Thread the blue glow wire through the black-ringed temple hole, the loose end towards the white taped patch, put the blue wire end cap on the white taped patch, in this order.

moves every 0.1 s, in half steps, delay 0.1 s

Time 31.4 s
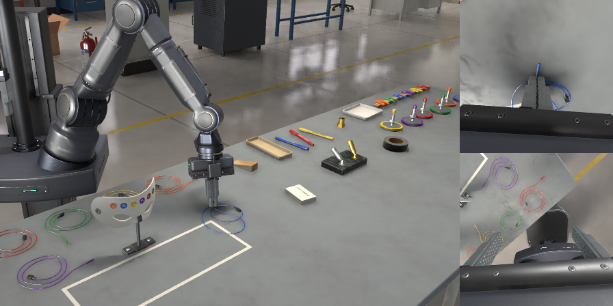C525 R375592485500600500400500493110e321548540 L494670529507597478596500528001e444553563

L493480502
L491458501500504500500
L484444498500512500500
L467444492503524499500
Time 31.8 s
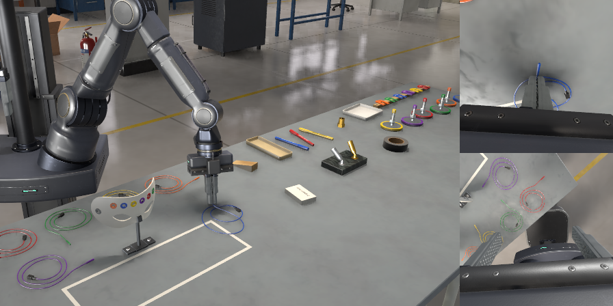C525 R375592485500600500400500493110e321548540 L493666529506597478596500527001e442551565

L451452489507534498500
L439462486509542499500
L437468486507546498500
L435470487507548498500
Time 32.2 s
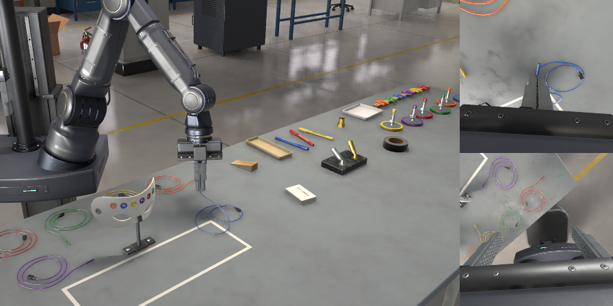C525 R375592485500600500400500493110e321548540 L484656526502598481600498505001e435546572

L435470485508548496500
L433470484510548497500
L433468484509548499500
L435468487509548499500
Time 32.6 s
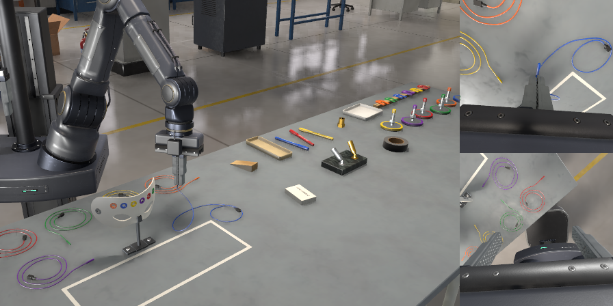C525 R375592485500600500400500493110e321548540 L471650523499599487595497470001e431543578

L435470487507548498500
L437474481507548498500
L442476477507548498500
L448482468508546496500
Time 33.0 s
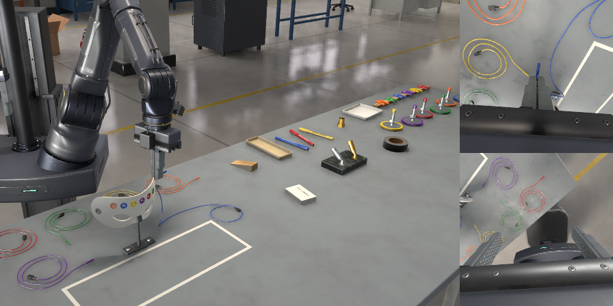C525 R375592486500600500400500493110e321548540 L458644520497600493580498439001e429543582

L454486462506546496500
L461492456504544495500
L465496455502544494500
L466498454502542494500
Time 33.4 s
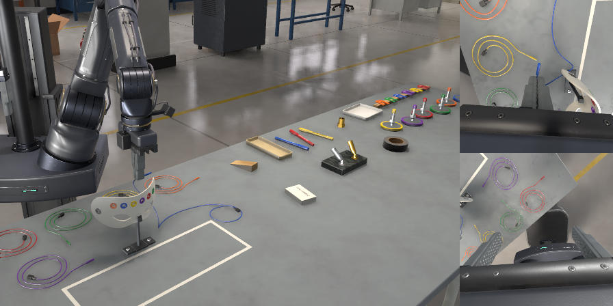C525 R375592485500600500400500493110e321548540 L448641512499600499555500417001e430543577

L468498452503542492500
L481500459502536494500
L493498468501530496500
L505498485501518498500
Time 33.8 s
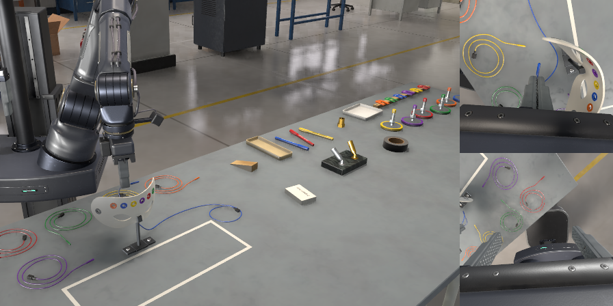C525 R375592485500600500400500493110e321548540 L443641502503600500528500404001e430544569

L513498500
L511498504
L503498503
hold
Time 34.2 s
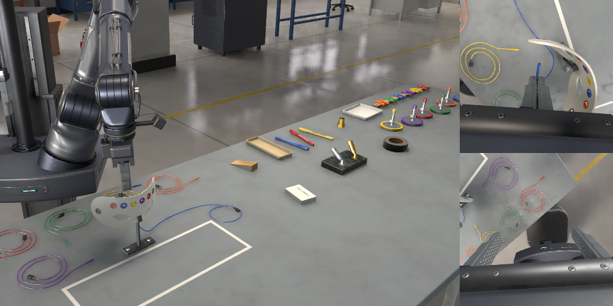C525 R375592486500600500400500493110e321548540 L445641500504600501521500402001e431545567

hold
L499498502
hold
L503502503
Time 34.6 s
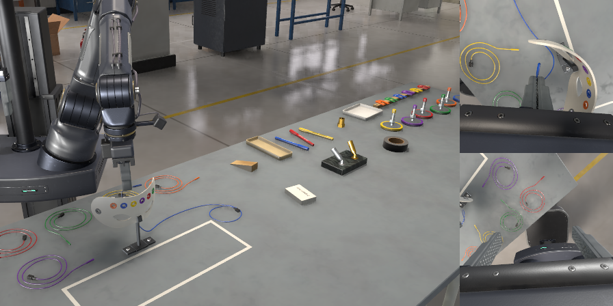C525 R375592485500600500400500493110e321548540 L445641500504600501521500402001e431545567

L508508503501500498500
L513516505
L516518504
L511516504500498500500
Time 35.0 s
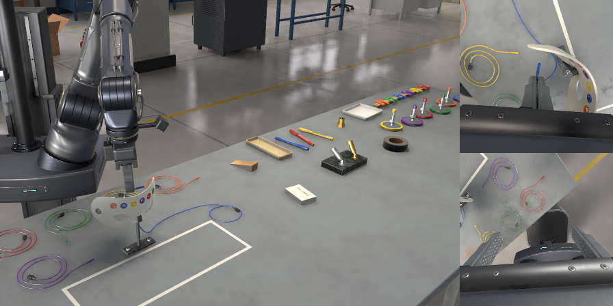C525 R375592485500600500400500493110e321548540 L447643500504600501521500402001e431545566

L507508505
L501502503
hold
hold
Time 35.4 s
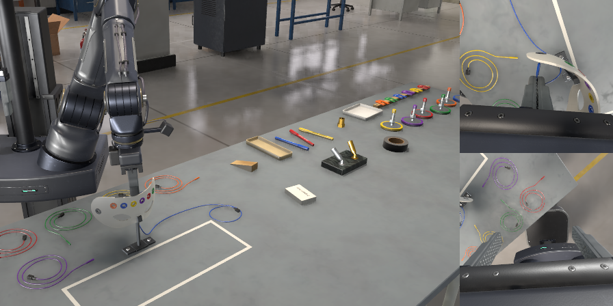C525 R375592485500600500400500493110e321548540 L449646501504600501522500402001e432545565

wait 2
L499498502
L503498503
L505498504
L507498505
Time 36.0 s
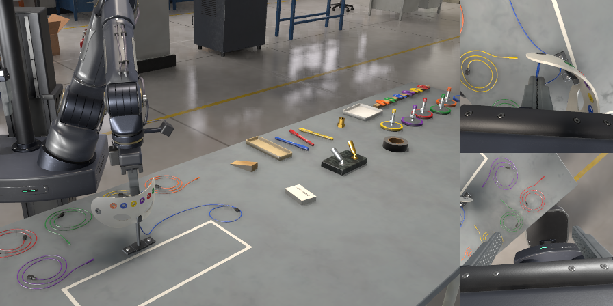C525 R375592485500600500400500493110e321548540 L449646501504600501522500402001e432546565

L508496503
L509496503
L509496503500502500500
L509496505
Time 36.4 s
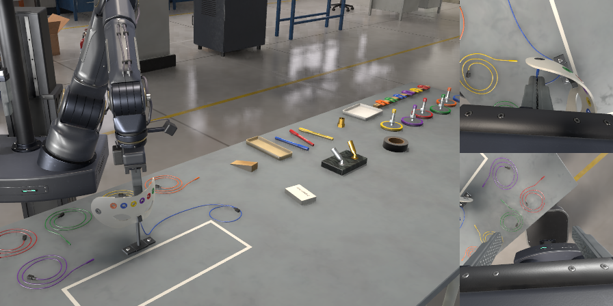C525 R375592485500600500400500493110e321548540 L451646501504600501522500402001e432546565

L509494503
L509494503
L509496503
L509496503
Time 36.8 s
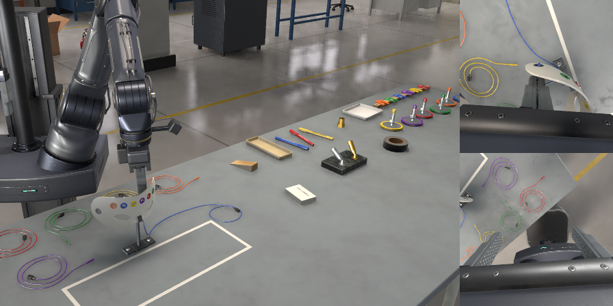C525 R375592485500600500400500493110e321548540 L453645502504600501521500402001e432546566

L509496503
L507496505
L505496504
L503496503
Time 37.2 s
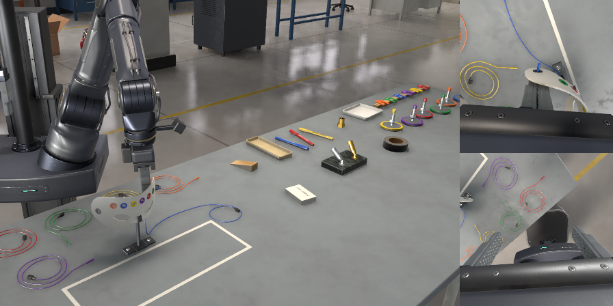C525 R375592485500600500400500493110e321548540 L456645502504600501521500402001e433546566

L501496503
hold
hold
L497498501498500499510
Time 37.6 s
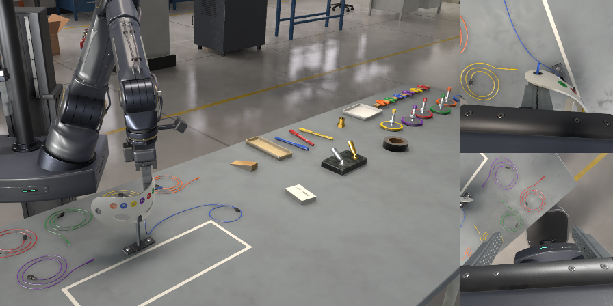C525 R375592485500600500400500493110e321548540 L456644502504600501521500402001e433546566

hold
hold
hold
hold
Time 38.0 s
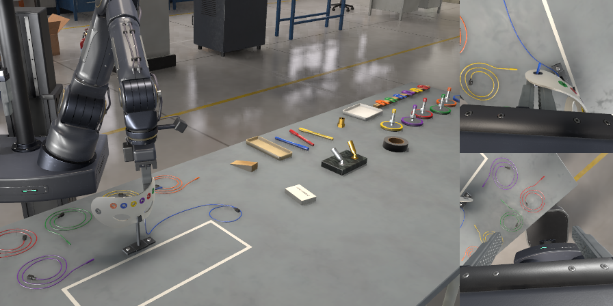C525 R375592485500600500400500493110e321548540 L456644502504600500521500402011e433546566

L497492501
L496480501
L492462499499500502500
L487444500501500504509
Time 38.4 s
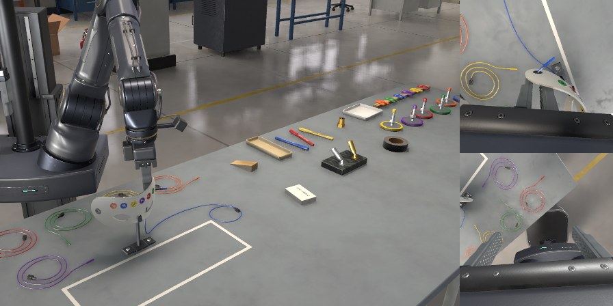C525 R375592485500600500400500493110e321548540 L456643502504600500521500402011e432545567

L496440501499500508500
L511450504498500510517
L531468509497498514500
L543486511496498516500
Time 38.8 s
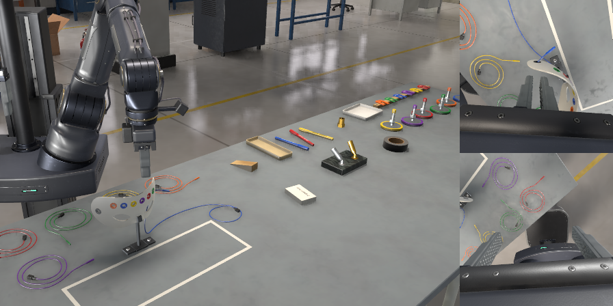C525 R375592486500600500400500493110e321548540 L456632502499600500521500402011e431544571

L540508512496500516500
L523532508497500509500
L509540503499500504500
L499534502499500502500
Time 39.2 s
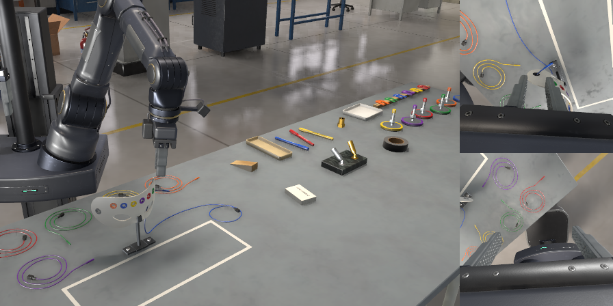C525 R375592485500600500400500493110e321548540 L464633504489599497521500402028e434546569

L497520501
hold
hold
hold
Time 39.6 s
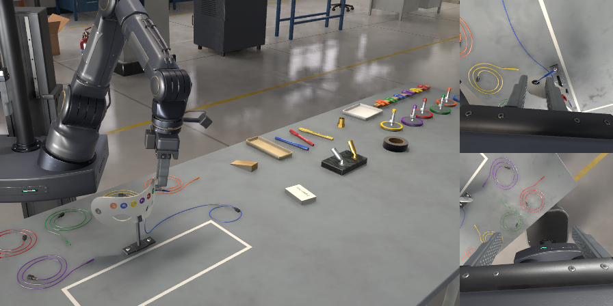C525 R375592485500600500400500493110e321548540 L464639504488599497521500402028e435547567

L498498499501508498490
L499498497499516497500
L501498496499524496500
L503498497499530496500
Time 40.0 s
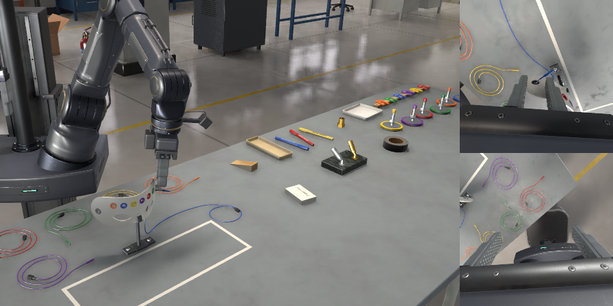C525 R375592485500600500400500493110e321548540 L464639503489599498516500401028e435547566

L501498496500532494500
L502498494498532493500
L502498494498534495500
L504498495499534496500
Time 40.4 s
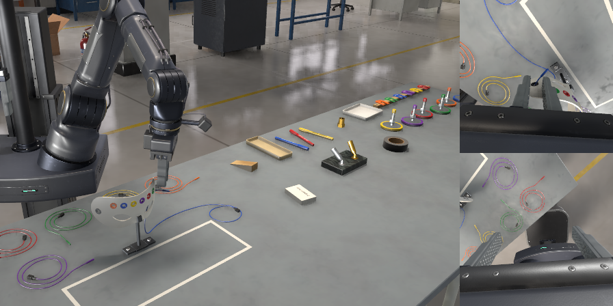C525 R375592485500600500400500493110e321548540 L465639502493600500494499400018e435547565

L504498495500532494500
L502498494498532493500
L502498494498532495500
L503498497499532496500
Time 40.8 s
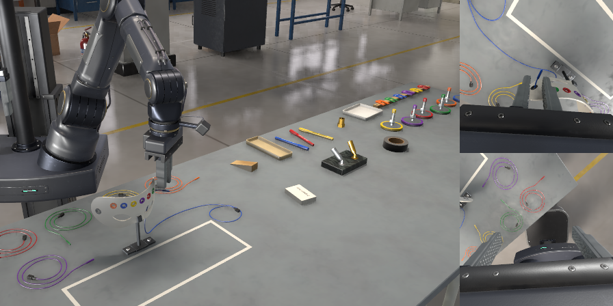C525 R375592485500600500400500493110e321548540 L466639501496600500470499405018e436548565

L503500497499530496500
L501504496499526496500
L499512497499516497500
L498518499
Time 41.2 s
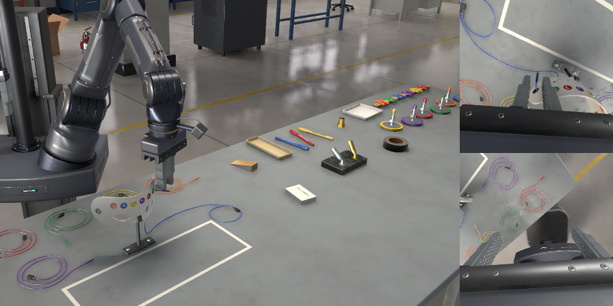C525 R375592485500600500400500493110e321548540 L467639500500600500450500413018e436548564

L497516501
L499512502
hold
hold
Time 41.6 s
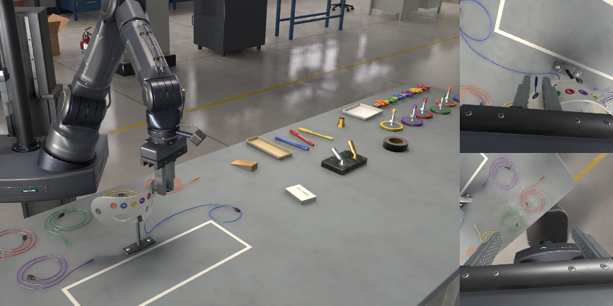C525 R375592485500600500400500493110e321548540 L467643499500600500448500415018e437549563

L497498503
L497498503501502498482
L497498501
L497498501500500500500
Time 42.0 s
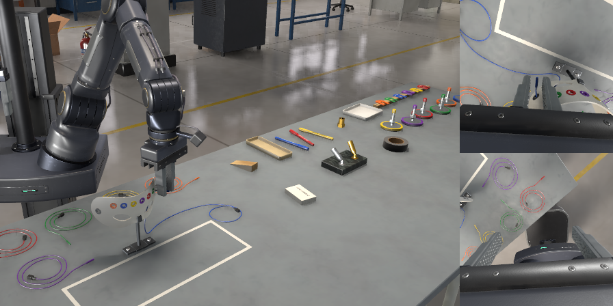C525 R375592485500600500400500493110e321548540 L467643499500600500448500415018e437549563

hold
hold
hold
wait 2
L508498501
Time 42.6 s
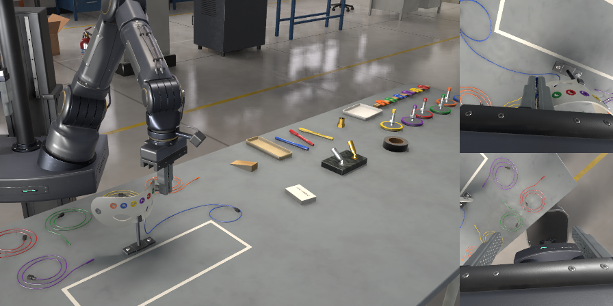C525 R375592485500600500400500493110e321548540 L467643499500600500448500415003e437549563

L520498499
L539502493500498500500
L553506487499494502500
L562516480501492504500
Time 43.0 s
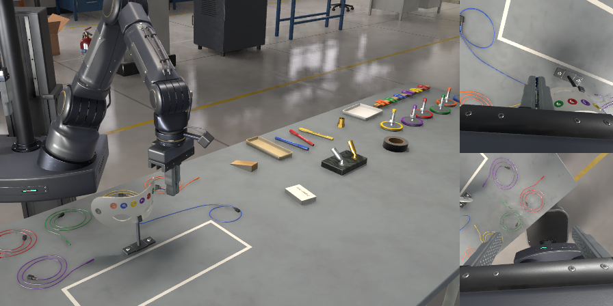C525 R375592486500600500400500493110e321548540 L473643498500600500449500414003e438550561

L564522476502490505500
L565526474502488505500
L565526473501486504500
L565526473501486504500
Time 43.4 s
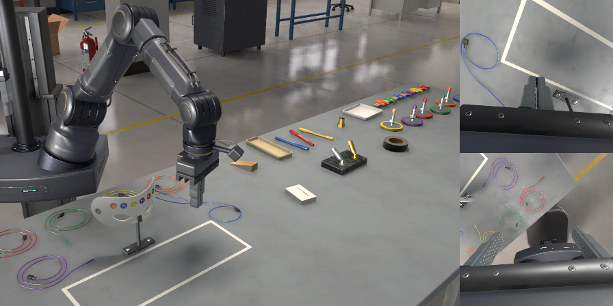C525 R375592485500600500400500493110e321548540 L487648493495600502455499410003e445558551

L565526473502486505500
L563528474502486505500
L556532474502486505500
L526538482502484505500
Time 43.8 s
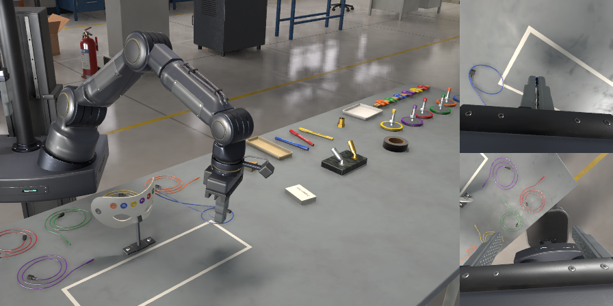C525 R375592485500600500400500493110e321548541 L500655487491600503465499406003e454571542

L490544492502486505500
L463538502501488504500
L451534506501490504500
L457528508501492503500
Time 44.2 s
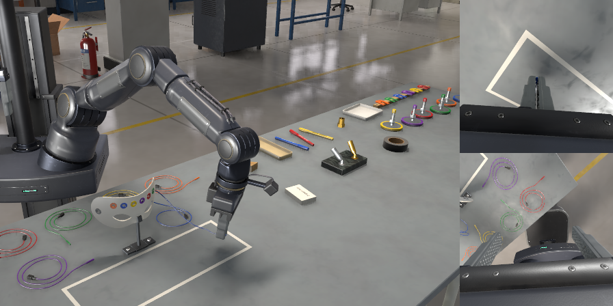C525 R375592485500600500400500493110e321548541 L498663485486599503474500403003e457579537

L468526506
L483522505
L493514502
L497506503
